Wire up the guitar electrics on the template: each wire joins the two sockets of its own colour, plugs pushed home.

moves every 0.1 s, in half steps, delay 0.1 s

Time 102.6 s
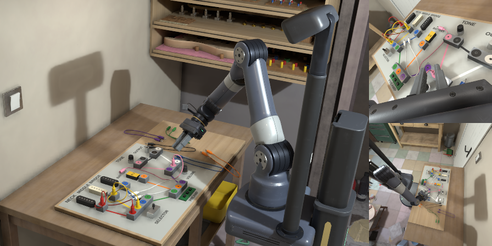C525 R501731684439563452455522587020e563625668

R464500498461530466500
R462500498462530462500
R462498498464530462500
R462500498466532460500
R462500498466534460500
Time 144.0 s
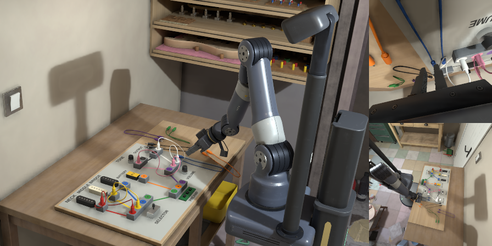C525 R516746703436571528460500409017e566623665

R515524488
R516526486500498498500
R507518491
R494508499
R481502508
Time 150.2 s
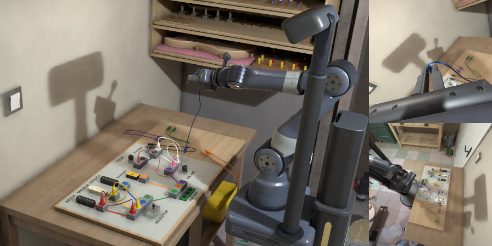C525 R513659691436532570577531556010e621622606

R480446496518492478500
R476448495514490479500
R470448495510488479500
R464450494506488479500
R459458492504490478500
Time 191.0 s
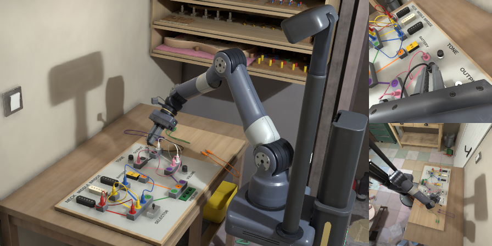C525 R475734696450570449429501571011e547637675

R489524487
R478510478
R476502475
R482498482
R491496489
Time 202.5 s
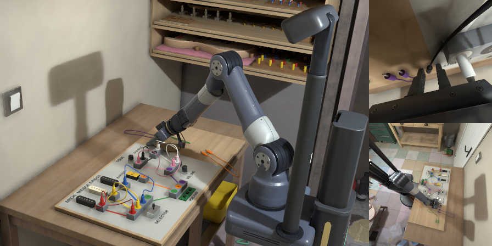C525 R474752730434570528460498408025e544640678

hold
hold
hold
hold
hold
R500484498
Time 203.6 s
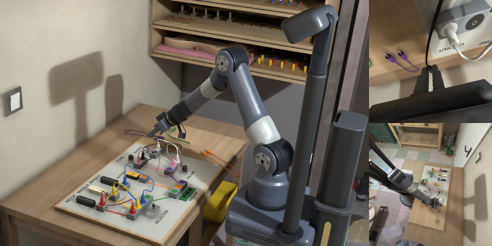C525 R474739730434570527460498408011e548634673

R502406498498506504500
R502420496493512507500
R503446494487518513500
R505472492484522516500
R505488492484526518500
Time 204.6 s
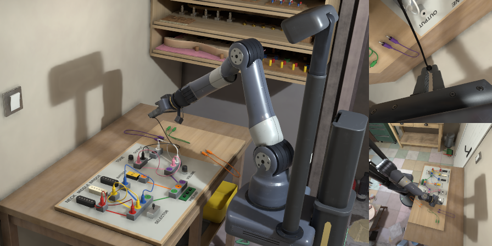C525 R475717727432563537436473428011e558623660

R507498493498512504500
R507500493500510500500
R507500491502506498500
R505498492502506496500
R505498492502506496500
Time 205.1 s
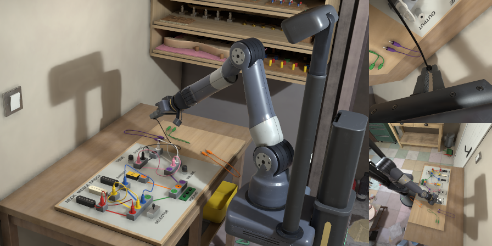C525 R477717725435563543430472434011e558622657

R505500492504504496500
R507500493507502495500
R507498493507502493500
R507500491507502493500
R507500491507502493500
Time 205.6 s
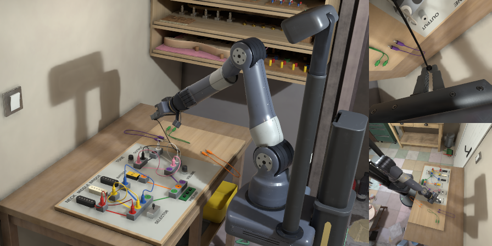C525 R478717723440564548426479436011e559621654

R505498492507502495500
R505498492507502493500
R507500491505502490500
R507500491505502492500
R507500493505502492500
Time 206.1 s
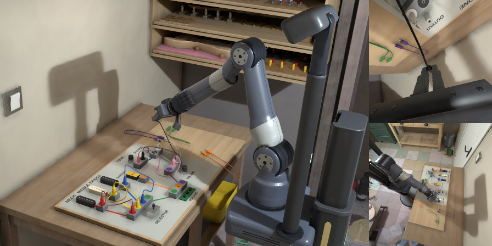C525 R479718721445564553424488436011e559620651

R507498493505502494500
R507498493503504494500
R507500493503504494500
R505500492502506496500
R505500492500508498500
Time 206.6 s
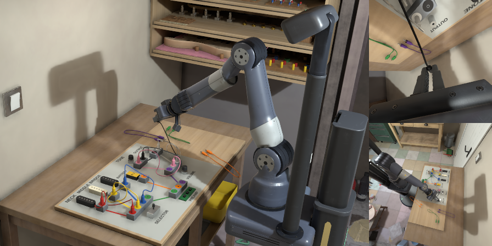C525 R481718719450565557422495438011e559619649

R505498492498510500500
R507498493496512502500
R507498493494514501500
R507500493492516503500
R507500491487520507500
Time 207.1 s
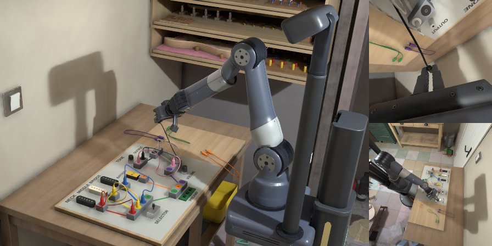C525 R482717717457567560415493447011e558619647

R507500491485524510500
R505500492483526512500
R505500492479528512500
R507500493474530513500
R507498493472534517500
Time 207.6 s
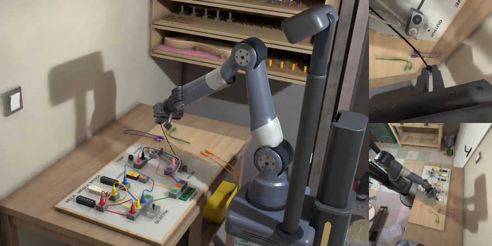C525 R483718715464573558407477472011e558619646

R507500493470536519500
R505500492470534519500
R505500494481520512500
R502498498493506505500
hold
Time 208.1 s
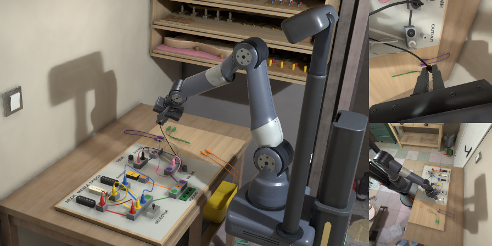C525 R484718713468581549408461504011e560618646

hold
hold
hold
R502500500
R504500500
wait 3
R502500498485516508500
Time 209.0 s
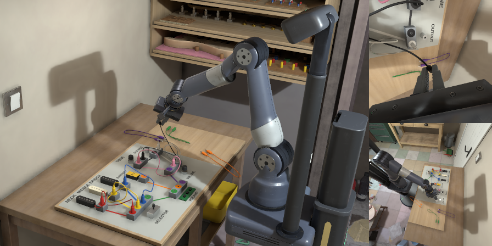C525 R485718713467581549408460504011e560618646

R505500494468532519500
R507500491461536522500
R507498491461536522500
R505498490461536522500
R505500490459534524500
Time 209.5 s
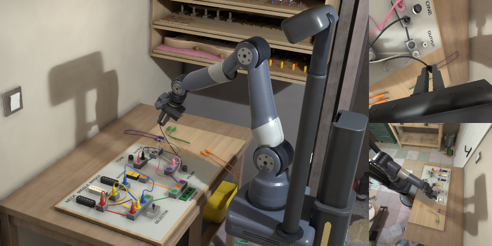C525 R486718711465587534423453543011e561618648

R505500490457534524500
R505498492457534524500
R505498490457534526500
R505500490457534526500
R505500490455534525500
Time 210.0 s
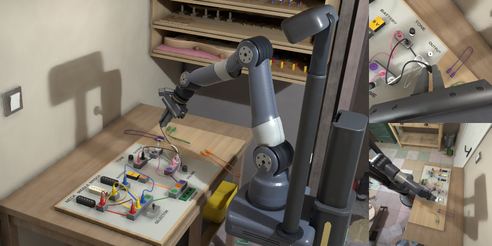C525 R487718709452587512454464581011e564618651

R505500490457532528500
R505504492457532528500
R505512492459530524500
R503530494468524519500
R503548494478516514500
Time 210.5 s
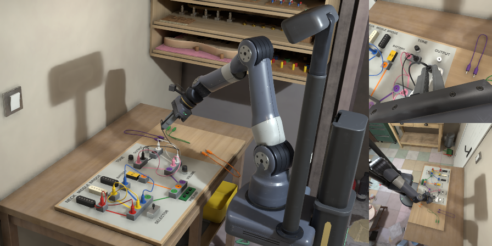C525 R488720707434575496487494599011e565620657

R502562498489508509500
R500568498
R500558498
R496542500
R482524498
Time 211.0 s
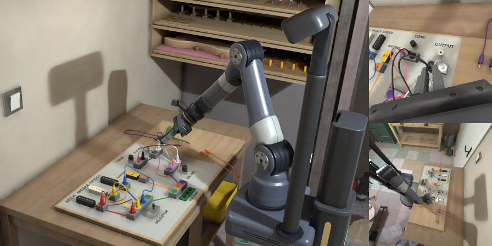C525 R488736707430571494493501600011e559626667

R470510497
R468500497
R474500497
R486498499
R494496497
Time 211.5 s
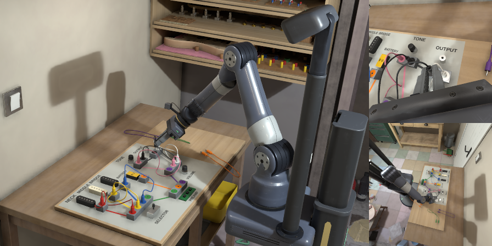C525 R482739706431572495493501600011e554629669

hold
hold
hold
R502506496
R503510494500502502500
R502510496
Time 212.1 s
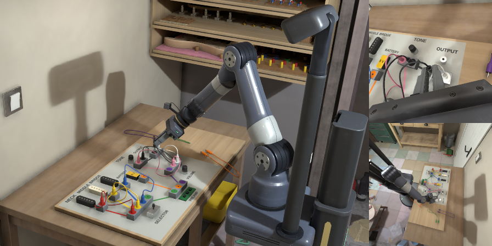C525 R481739706430571495493500600011e554629669

R502508498500500502500
R502508500
R502508500
R500508500
R500508498
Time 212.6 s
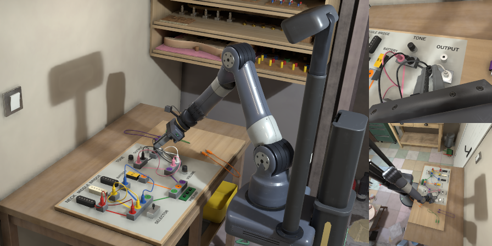C525 R481742705429570495493501600011e553630670

hold
hold
hold
R502508500
R502510500
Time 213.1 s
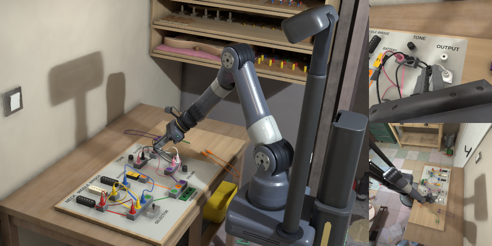C525 R481742705429570495493501600011e553631671

R502512500
R502510500
hold
hold
R502504500
R502502500
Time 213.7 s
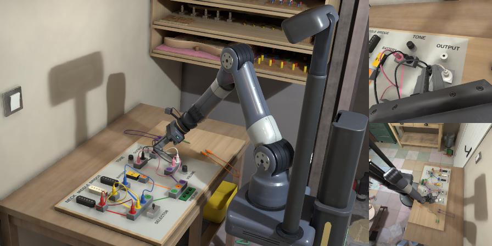C525 R481743705428570495493501600011e552631672

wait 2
R502504500
R502506500
R502508500
R502510500
hold
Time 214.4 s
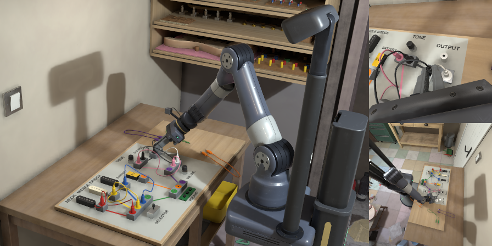C525 R481743705428570495493501600011e552631672

hold
R502506500
R502502500
hold
R502500500
hold
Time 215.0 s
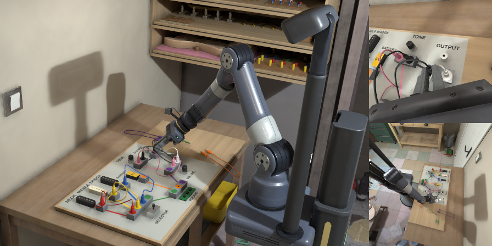C525 R481744705429570495493501600011e552631672

hold
R502504500
R502508500
R502510500
R502512500
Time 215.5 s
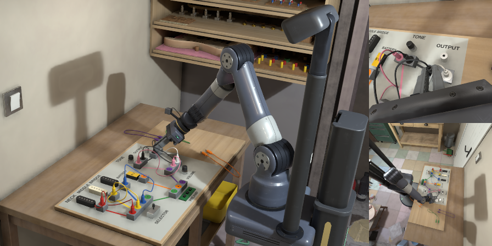C525 R481744705428570495493501600011e552631672

hold
hold
R502506500
R502502500
R502500500
hold
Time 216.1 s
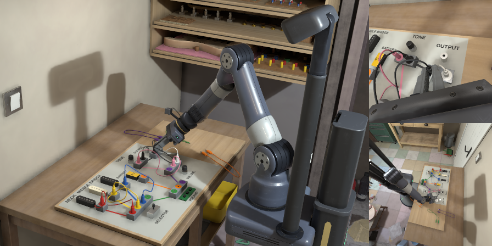C525 R481744705429570495493501600011e552631672

hold
R502502500
R502506500
R502514500
R502522500
R502526500
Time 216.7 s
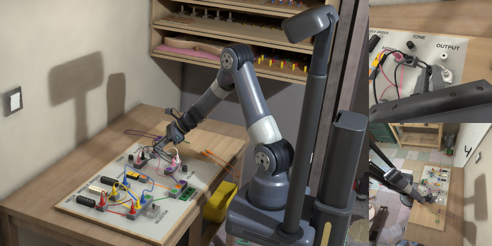C525 R481744705428569495493500600011e552632672

R502528500
R502522498
hold
R502516498
R502510498
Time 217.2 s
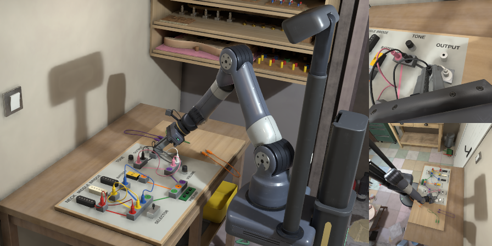C525 R481745705427569495493500600011e551633673

R502506498
R502502498
hold
hold
R502502500500500498510
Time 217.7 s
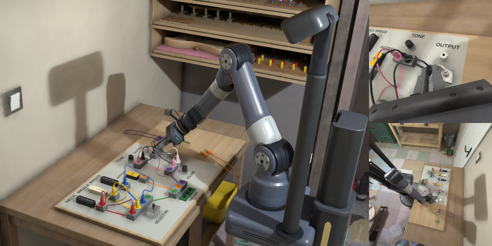C525 R481745705429570495493500600011e552632672

R502502500500500498506
hold
hold
R506494499
R512486499
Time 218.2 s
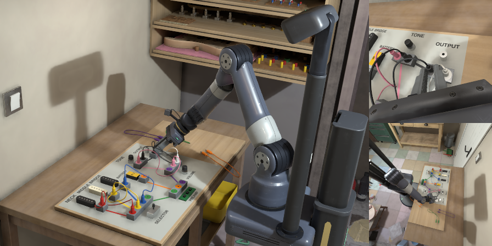C525 R481745705429571495493500600017e551632672

R520464500
R526434501
R522420504498500500500
R509424511494500497500
R497446524489500493500
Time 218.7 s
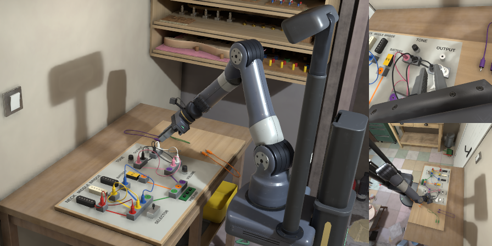C525 R486731706429571494493501600017e559625666

R492474535481500488500
R487496543480502484500
R487502547480504478500
R487500547483506474500
R487500547485508470500
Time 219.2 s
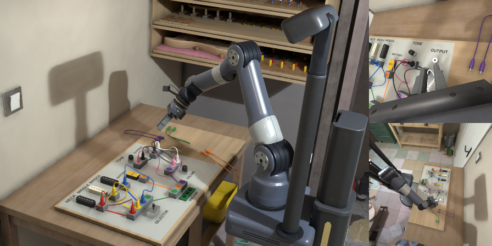C525 R483726717441579483497519598017e558628670

R489500547489510467500
R489500549494514465500
R489500549498518462500
R489500549502522460500
R487500547508528461500
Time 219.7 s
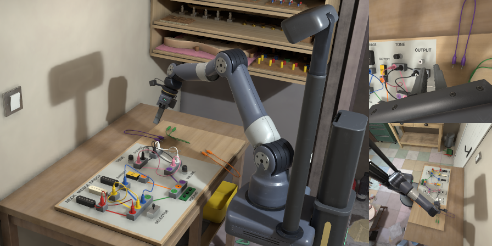C525 R479726731468593482517524596017e548638678

R489502547512532461500
R489510543514532465500
R492524537513530471500
R495542528512522481500
R499558514507512491500
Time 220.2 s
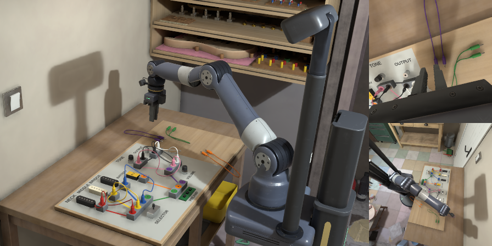C525 R476730742497600497547504588017e536651683

R502564504502506496500
R502562500
R500550500
R500534498
R502518498
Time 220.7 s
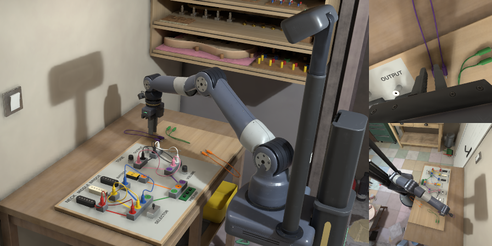C525 R476746744500600499551501586017e532659686

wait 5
R500498498
hold
hold
hold
R513502493502500500503
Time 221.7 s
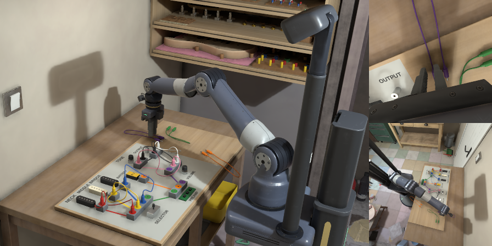C525 R476748743499600499551501586017e532660686

R523506490502502500500
R527508489
R525512491500502500500
R517516494
R506518497
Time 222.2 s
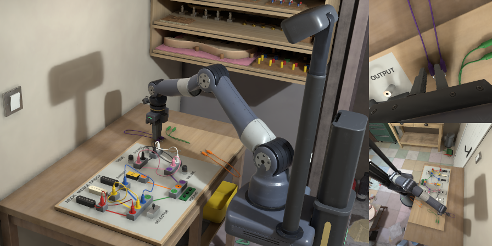C525 R481750741499600500552500585020e534655685

R502516498
R500510500
R500504500
hold
R502500498500500500480
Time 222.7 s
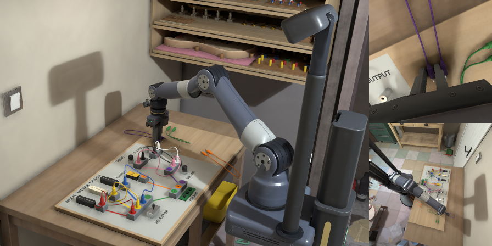C525 R482754741500600500552500585020e534657685

hold
hold
hold
hold
hold
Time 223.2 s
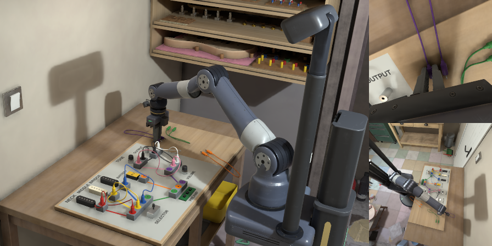C525 R481754741500600500552500585011e534657685

R502474500
R502446498
R504420496500502500500
R509408495500504500500
R513416491502506500500
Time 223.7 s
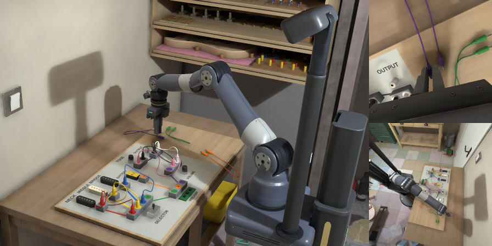C525 R482741741500600500553500585011e536652683

R519428488502508502500
R524422484502510502500
R530408483502512504500
R532398479504514504500
R534392480506516505500
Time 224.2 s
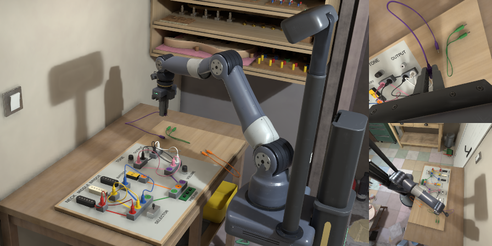C525 R488718737497600502561500579011e544639676

R537390478505516507500
R537388478505516509500
R537388478507516509500
R534390480507516509500
R534388480509514511500
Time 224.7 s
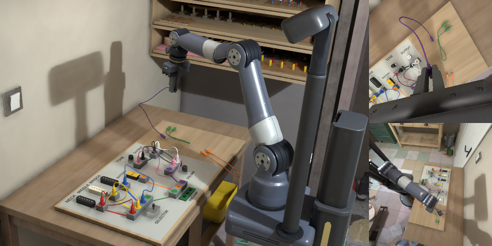C525 R497687732490599510572500569011e557625663

R534390480509514511500
R532396479509514511500
R530408483509514511500
R526424487509512509500
R519440490507508507500
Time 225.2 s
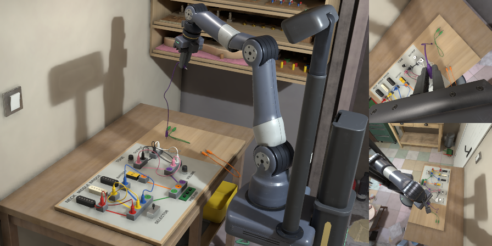C525 R506659727482596520581503559011e568617651

R511460493503506506500
R507478495502504504500
R504490498
hold
hold
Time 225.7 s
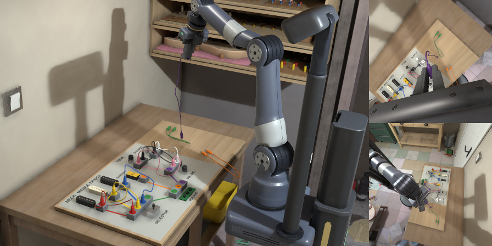C525 R508651725479595523583504556011e571616647

hold
hold
hold
hold
hold
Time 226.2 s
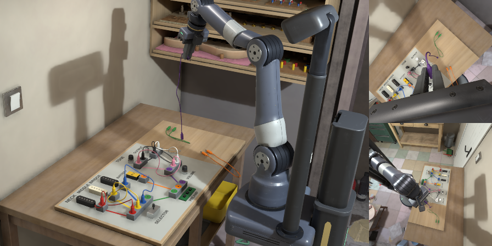C525 R508651726479595523583504556011e571616647

hold
hold
hold
hold
R500500500
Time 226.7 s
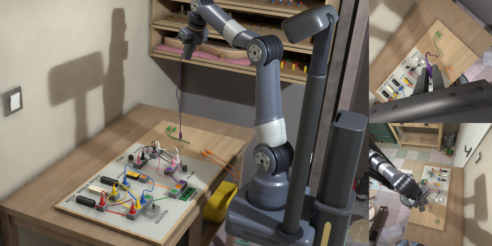C525 R508651726479595523583504556011e571616647

hold
hold
hold
hold
hold
